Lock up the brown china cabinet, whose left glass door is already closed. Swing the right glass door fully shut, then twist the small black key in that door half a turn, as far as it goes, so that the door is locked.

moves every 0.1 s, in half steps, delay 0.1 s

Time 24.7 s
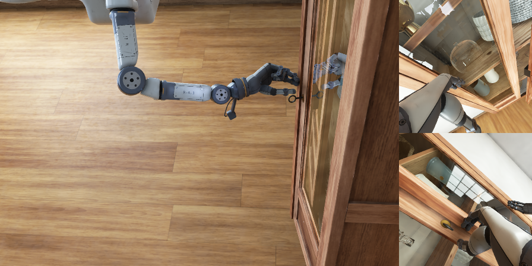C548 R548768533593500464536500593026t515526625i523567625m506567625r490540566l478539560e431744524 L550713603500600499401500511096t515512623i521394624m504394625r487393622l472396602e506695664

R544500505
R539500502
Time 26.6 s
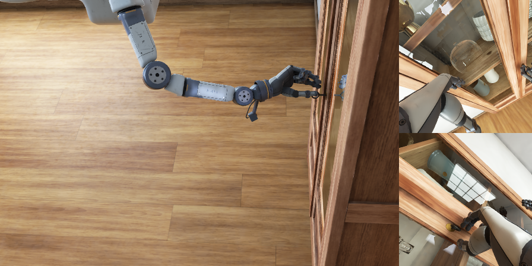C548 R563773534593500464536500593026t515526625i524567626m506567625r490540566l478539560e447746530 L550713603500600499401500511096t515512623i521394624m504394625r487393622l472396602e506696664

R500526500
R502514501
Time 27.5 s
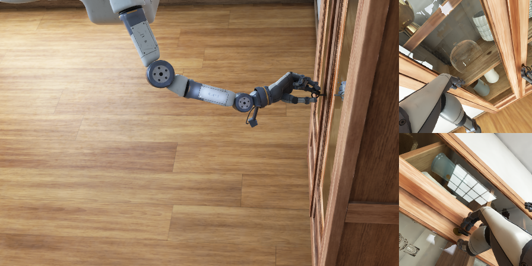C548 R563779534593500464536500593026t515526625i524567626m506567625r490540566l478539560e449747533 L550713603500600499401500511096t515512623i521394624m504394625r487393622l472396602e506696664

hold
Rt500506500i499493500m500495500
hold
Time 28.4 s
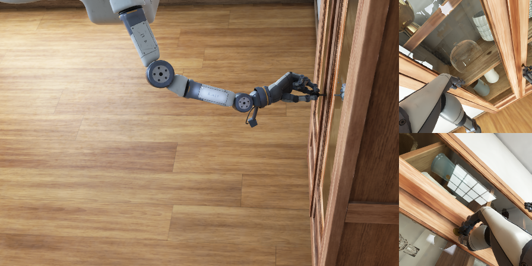C548 R563779534593500464536500593005t515537625i524556627m506557625r490540566l478539560e449747533 L550713603500600499401500511096t515512623i521394624m504394625r487393622l472396602e506696664

R499502497493502501500t500506500m500497500
R499502497484502501500t500503499i499495499m500498499r500500499
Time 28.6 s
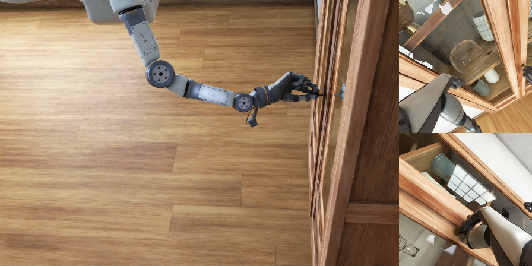C548 R563779534593500463537502593001t515540625i524556626m506556626r490540566l478539560e449747533 L550713603500600499401500511096t515512623i521394624m504394625r487393622l472396602e506696664

R499502497470500504500t501508496i498491498m500495497r500500497l501500498
R501502498455500506500t501514493i498488496m500492495
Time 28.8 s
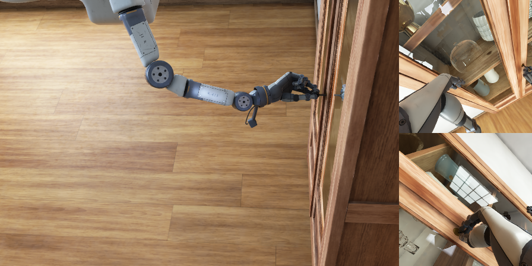C548 R563779534593498463537508593001t515540625i524556626m506556626r490540566l478539560e449747533 L550713603500600499401500511096t515512623i521394624m504394625r487393622l472396602e506696664

R502504496442500507500t501516493r500500497l501500497
R500504496432500509500i498490496r500500497
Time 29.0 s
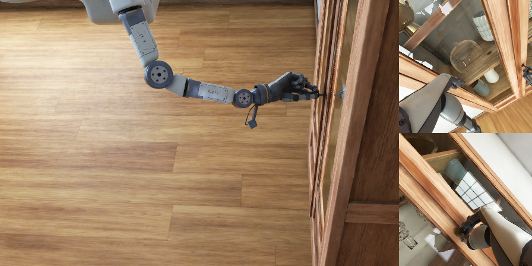C548 R563779534593491465536532588000t515541624i524553626m507554624r490540564l479539557e448746532 L550713603500600499401500511096t515512623i521394624m504394625r487393622l472396602e506696664

R498504495425500510500t502515494m499494497r500500497l501500498
R498504495419500509500r500500497l500500498
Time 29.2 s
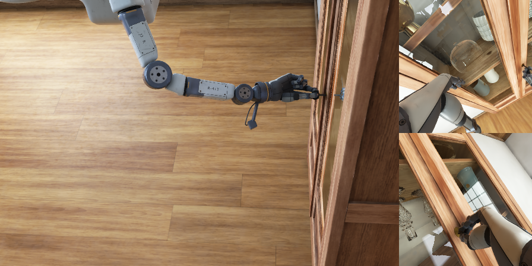C548 R563779534594485469534555576000t515541624i524553626m507554624r490540562l479540556e447745530 L550713603500600499401500511096t515512623i521394624m504394625r487393622l472396602e506696664

R498504495414502509500r500500497l500500498
R498504495414502509500
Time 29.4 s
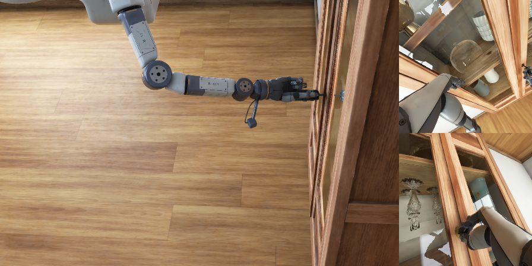C548 R563779534594479474532578554000t515541624i524553626m506554624r490540560l479540555e448744529 L550713603500600499401500511096t515512623i521394624m504394625r487393622l472396602e506696664

R498504495414500511500r500501497l500501498e511490496
R498504495411500512500
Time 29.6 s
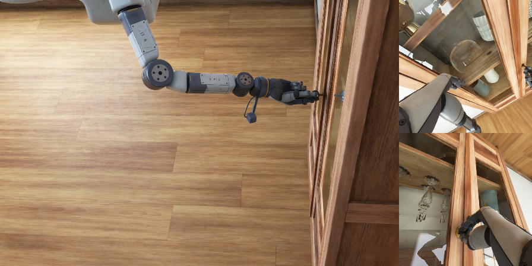C548 R563779534595476479530589535000t515541624i524553626m506554624r490540559l479540554e448744529 L550713603500600499401500511096t515512623i521394624m504394625r487393622l472396602e506696664

R498504495412500510500
R498502495413500508500m500496498r500501499l500501498
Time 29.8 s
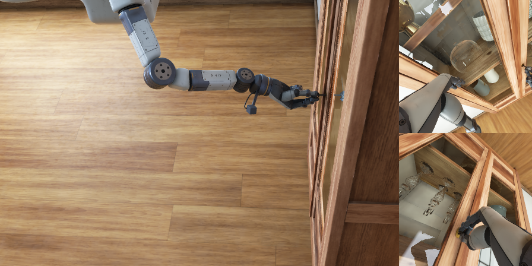C548 R563779534596474490525597495000t515540624i524553625m506553624r490541557l478541553e451742529 L550713603500600499401500511096t515512623i521394624m504394625r487393622l472396602e506695664

R498502495412500510500
R498502495414500509500
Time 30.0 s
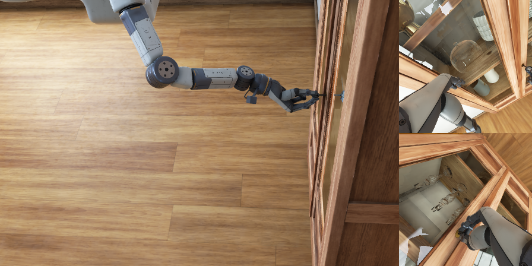C548 R563779534597476498522590463000t515540624i524552625m506553624r490541557l478541551e453742530 L550713603500600499401500511096t515512623i521394624m504394625r487393622l472396602e506695664

R498502495416500510500t503516494r499501499
R498502495416500510500
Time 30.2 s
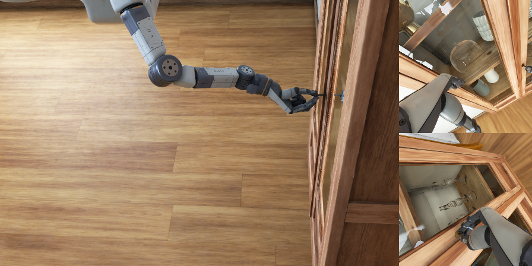C548 R563779534598479504519579442000t515540624i524552625m507553624r490541557l478541551e454742530 L550713603500600499401500511096t515512623i521394624m504394625r487393622l472396602e506695664

R497502497419500509500
R497500497422500508500
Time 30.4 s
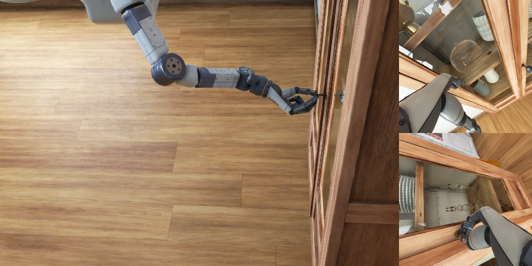C548 R563779534598486510516553416000t516540624i524551625m507553624r490542556l478541551e457743533 L550713603500600499401500511096t515512623i521394624m504394625r487393622l472396602e506695664

R498500495423498509500
R500500496428498509500
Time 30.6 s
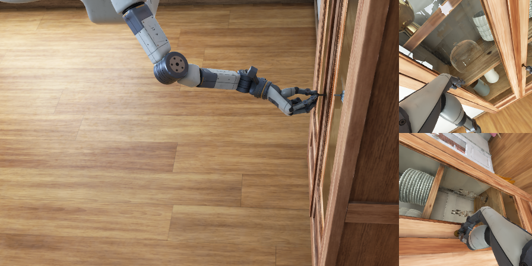C548 R563779534599491513515533407000t517540624i524550625m507553624r490542556l478541551e458743534 L550713603500600499401500511096t515512623i521394624m504394625r487393622l472396602e506695664

R499500497437500509500i499496498m499497499r500501500
R499500497444500507500
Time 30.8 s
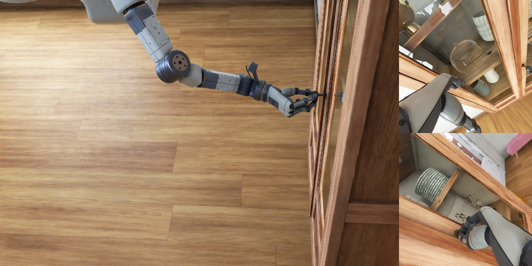C548 R563779534599500514514502401000t517540624i524550625m506553624r490542556l478541551e460744537 L550713603500600499401500511096t515512623i521394624m504394625r487393622l472396602e506695664

R499502497454498505500
R499502497463498505500t499516494
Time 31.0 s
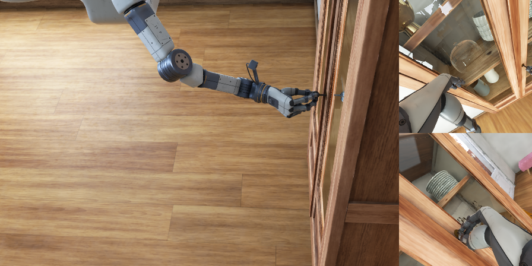C548 R563779534599504514515485402000t518540624i524551625m506552624r490543556l478541551e461744538 L550713603500600499401500511096t515512623i521394624m504394625r487393622l472396602e506695664

R501502498474500504500
R501502498488500501500t497516493i498493497m500499500
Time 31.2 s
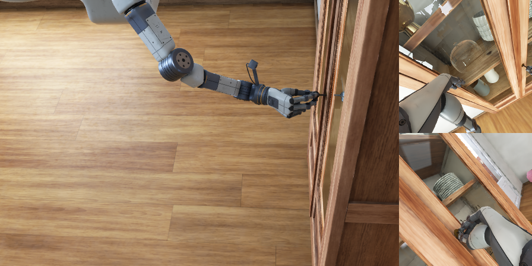C548 R563779534599507513514474404000t519540624i524552625m506551623r490543556l478541551e462744539 L550713603500600499401500511096t515512623i521394624m504394625r487393622l472396602e506695664

hold
hold
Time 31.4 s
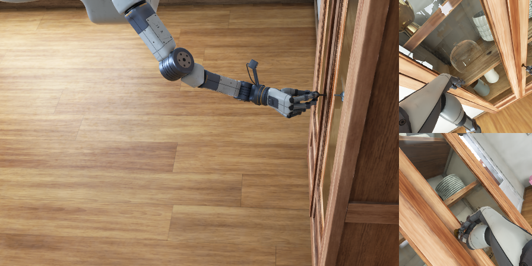C548 R563779534599507513514473405000t519540624i524552625m506551624r490543556l478541551e462744539 L550713603500600499401500511096t515512623i521394624m504394625r487393622l472396602e506695664

Rt498508497i499496499m501500500
Rt500500501i501500500m500500499
Rt500498500i500502500m500502500
Rt500497500i500505500m499505500
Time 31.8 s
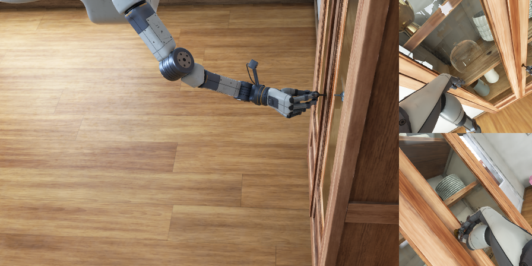C548 R563779534599507513514473405000t519539624i524552625m506552624r490543556l478541551e462744539 L550713603500600499401500511096t515512623i521394624m504394625r487393622l472396602e506695664

Rt498490499i501513500m500511501r500499502l500499501
Rt497481499i500520500m500517501r500498504l501497503
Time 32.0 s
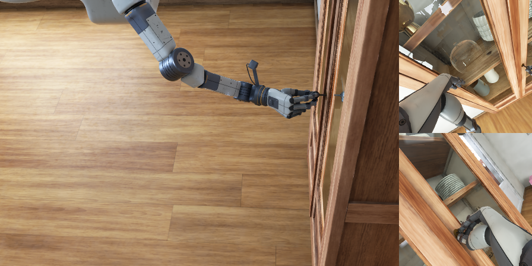C548 R563779534599507513515473405004t519536624i524555625m506555624r490543556l478541551e462744539 L550713603500600499401500511096t515512623i521394624m504394625r487393622l472396602e506695664

Rt497486499i500515500m501514501r500499503l501498505
Rt498493500m500509501r500499506
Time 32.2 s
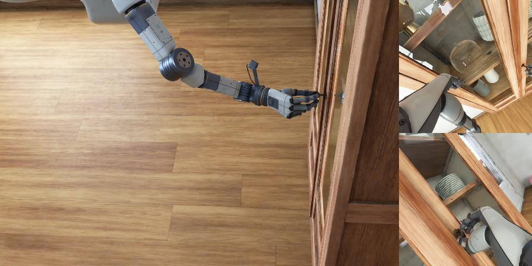C548 R563779534599507513515473405027t517525624i524568625m506566624r490541559l478539553e462744539 L550713603500600499401500511096t515512623i521394624m504394625r487393622l472396602e506695664

Ri499501501m500504501
Rr500499505l500501503
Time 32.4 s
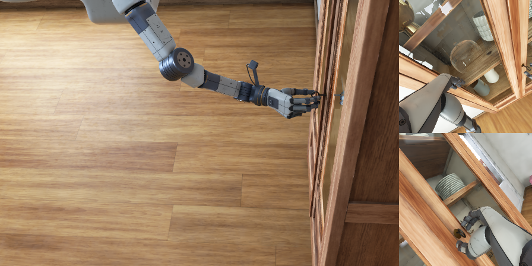C548 R563779534599507513515473405035t516521624i524572625m506570625r490541561l479539555e462744539 L550713603500600499401500511096t515512623i521394624m504394625r487393622l472396602e506695664

R495500502t499500500r500500502
R484498501r500500502l500500502
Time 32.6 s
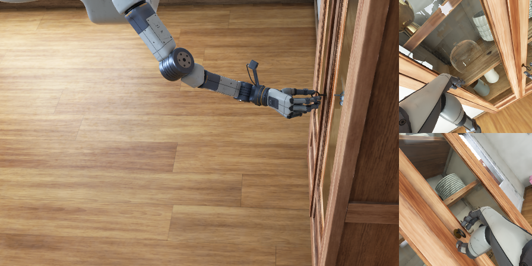C548 R563779534599507513515473405035t516521624i524572626m506572625r490540564l478539557e462744539 L550713603500600499401500511096t515512623i521394624m504394625r487393622l472396602e506695664

R468500503
R455500506l500500501
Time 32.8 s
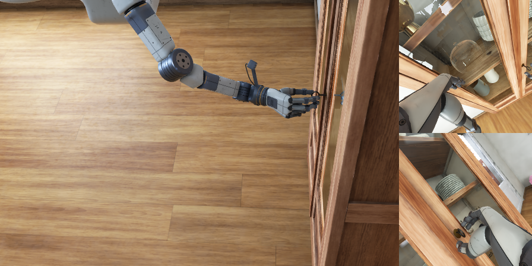C548 R562779534599507513515473405035t515521624i523572626m506572625r490540565l478540558e460744538 L550713603500600499401500511096t515512623i521394624m504394625r487393622l472396602e506695664

R441500508l501500501
R428498509
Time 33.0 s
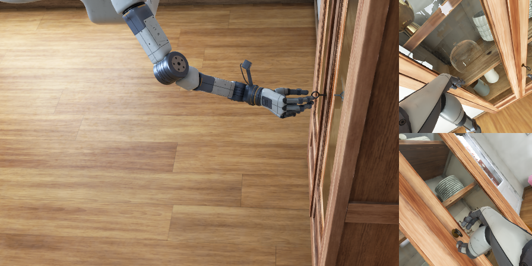C548 R557779534599507513515474405035t515521624i523572626m506572625r490540566l478539559e457744535 L550713603500600499401500511096t515512623i521394624m504394625r487393622l472396602e506695664

R423500511
R425500510498498499500
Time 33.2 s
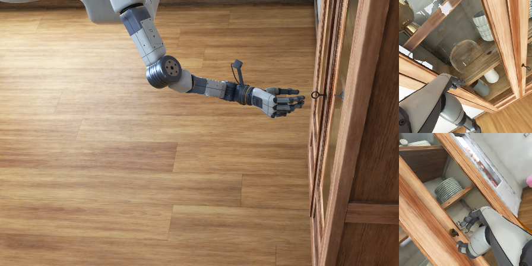C548 R547779535599507513514474405035t515521624i523572626m506572625r490540566l479539559e448743529 L550713603500600499401500511096t515512623i521394624m504394625r487393622l472396602e506695664

R437500509
R451500506
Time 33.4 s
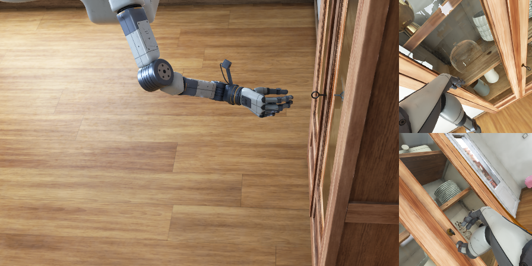C548 R541779536599507513515473405035t515521624i523572626m506572625r490540566l479539559e446743527 L550713603500600499401500511096t515512623i521394624m504394625r487393622l472396602e506695664

R472500505
R488500501
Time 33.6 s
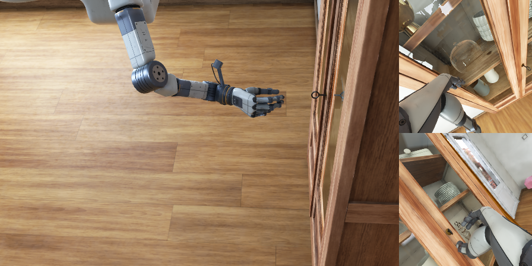C548 R535779537599507513515473405035t515521624i523572626m506572625r490540566l479539559e442742525 L550713603500600499401500511096t515512623i521394624m504394625r487393622l472396602e506695664

hold
R500500500
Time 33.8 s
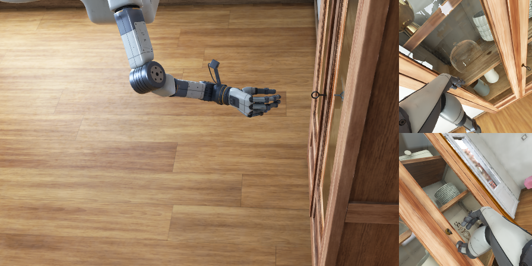C548 R533779537599507514515473405035t515521624i523572626m506572625r490540566l479539559e442742525 L550713603500600499401500511096t515512623i521394624m504394625r487393622l472396602e506695664

hold
hold
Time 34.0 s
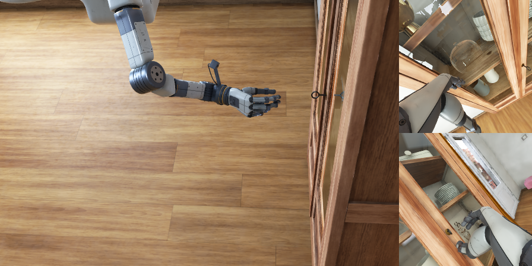C548 R533779537599507514515473405035t515521624i523572626m506572625r490540566l479539559e442742525 L550713603500600499401500511096t515512623i521394624m504394625r487393622l472396602e506695664

hold
hold
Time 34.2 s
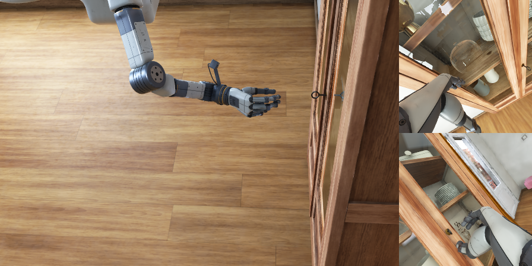C548 R533779537599507514515473405035t515521624i523572626m506572625r490540566l479539559e442742525 L550713603500600499401500511096t515512623i521394624m504394625r487393622l472396602e506695664

hold
hold
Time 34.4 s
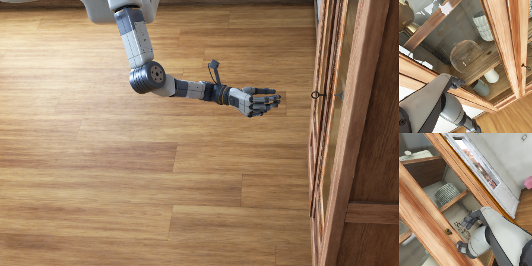C548 R533779537599507514515473405035t515521624i523572626m506572625r490540566l479539559e442742525 L550713603500600499401500511096t515512623i521394624m504394625r487393622l472396602e506695664

hold
hold
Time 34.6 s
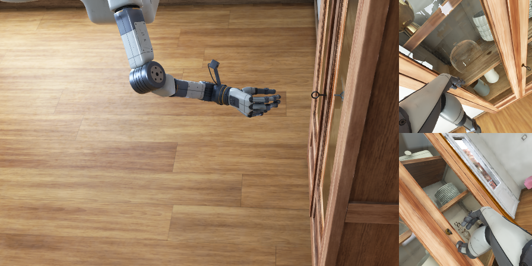C548 R533779537599507514515473405035t515521624i523572626m506572625r490540566l479539559e442742525 L550713603500600499401500511096t515512623i521394624m504394625r487393622l472396602e506695664

done
